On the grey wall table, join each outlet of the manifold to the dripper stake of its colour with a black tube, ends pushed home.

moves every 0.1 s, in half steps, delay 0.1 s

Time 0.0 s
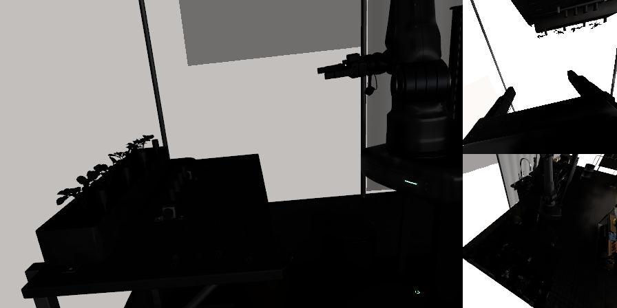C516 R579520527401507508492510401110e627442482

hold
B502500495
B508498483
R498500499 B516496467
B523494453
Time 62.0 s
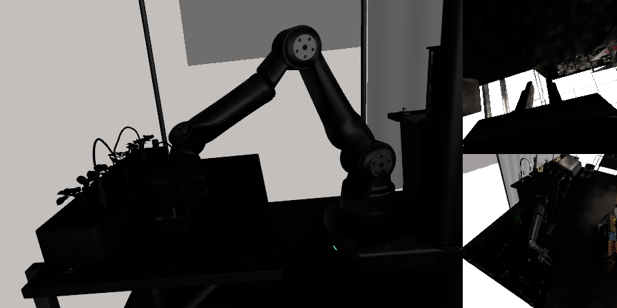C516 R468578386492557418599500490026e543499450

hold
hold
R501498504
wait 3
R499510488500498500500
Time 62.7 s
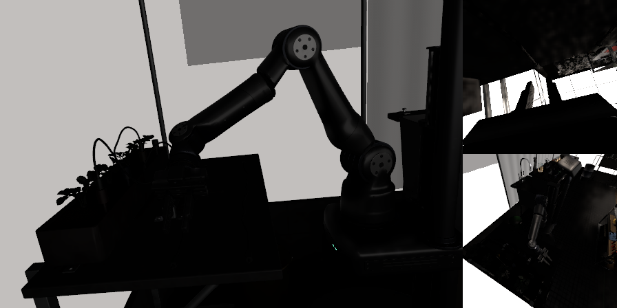C516 R468578386491557418599500490026e544499450

R497524475500494500500
R496532471500492500500
R498532474500492500500
R500530483
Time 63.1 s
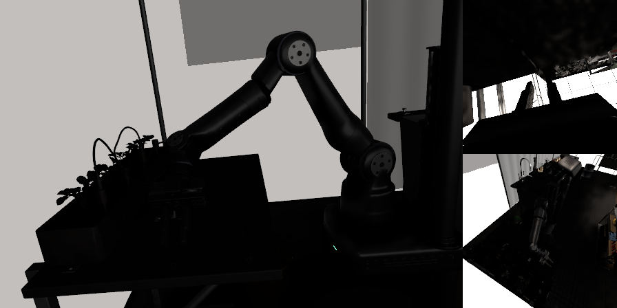C516 R467583381495557418600500494026e540502447

R500528490500498500500
R501522494
R502516499
R501506502
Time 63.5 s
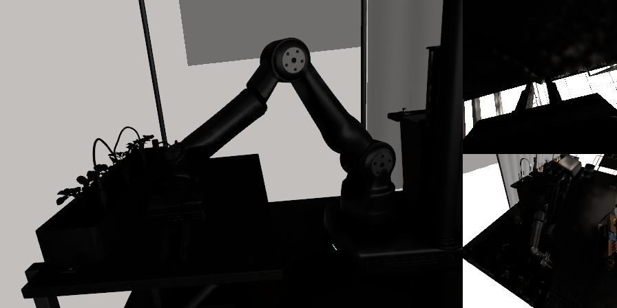C516 R467589378497558418600500496026e536505445

hold
R501504502500500500500
hold
hold
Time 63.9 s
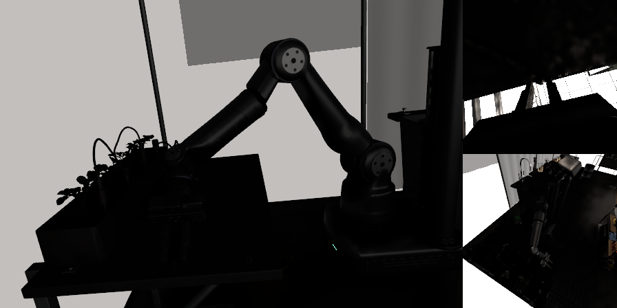C516 R467589378497557418600500496026e535505445

R501504502502500499473
hold
hold
hold
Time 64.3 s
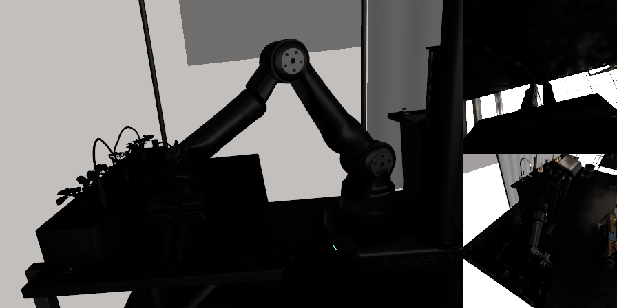C516 R466589379496557418600500496011e535506445

R506500501
R505480504
R502456506502500503500
R496430515503500518500
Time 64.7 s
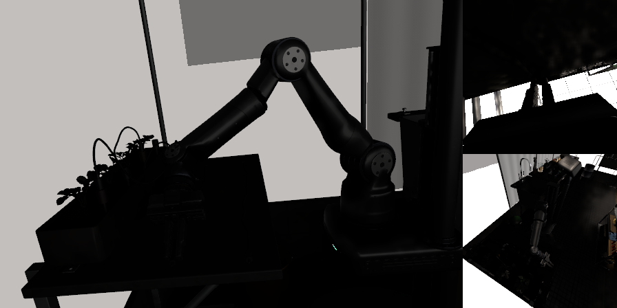C516 R467587379497557418600500496010e536505445

R492416523508498531500
R487408537515498544500
R484414546518498549500
R480424554521496549500
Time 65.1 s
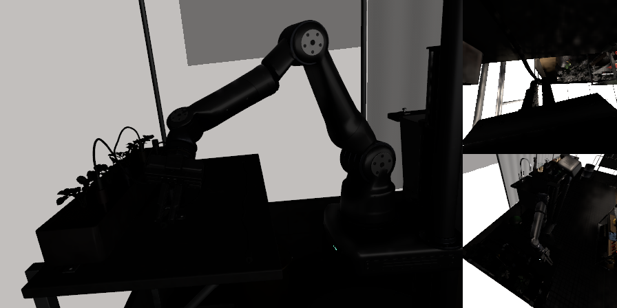C516 R464569385482561423597526498010e547497449

R478432558527494550500
R476440559530494548500
R473446562533494545500
R472454563538494542500
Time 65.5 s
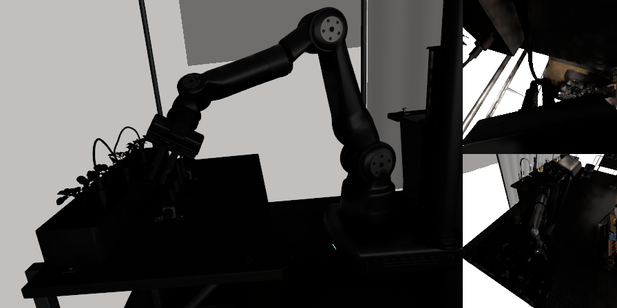C516 R459554397462565435580558511010e560491453

R470462561540492538500
R469466562542490534500
R468472565545490531500
R467476564547490527500
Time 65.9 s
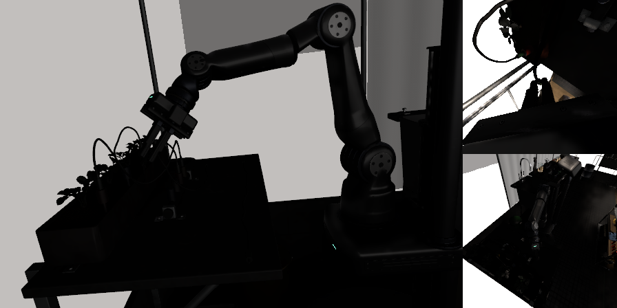C516 R452546411447570453560571537010e565489455

R466480565551488522500
R463486564552486517500
R463490564552486514500
R464496563551486509500
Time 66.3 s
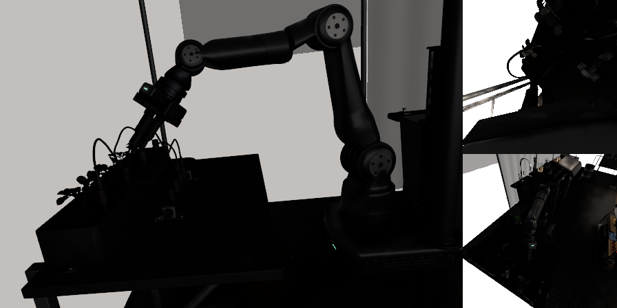C516 R444542425439575475544559568010e564489455

R462502560552484504500
R462506557553482498500
R463512554551482495500
R467518544544482493500
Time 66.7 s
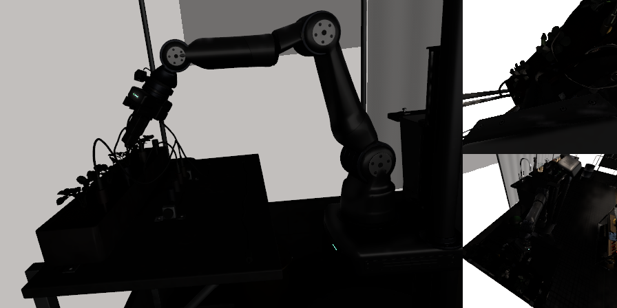C516 R436543438440580498533527591010e556492454

R473522534539484492500
R482522523527488493500
R489520513515494494500
R496512508508498497500
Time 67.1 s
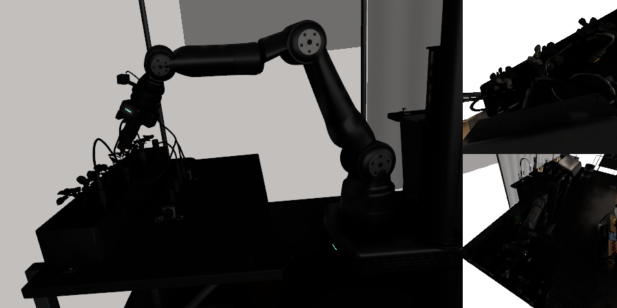C516 R430548444444582512523502597010e547496453

R498506504
hold
hold
hold
